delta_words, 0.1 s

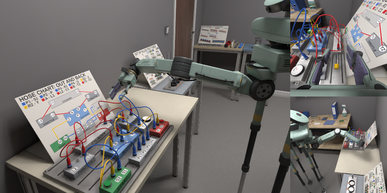R -159 425 992, -42 43 -80, -88 0 47, 48. Base. Camera 579, -1 40 92, 100 3 0

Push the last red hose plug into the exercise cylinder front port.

R right 22 up 43 away 43 tipaway 0
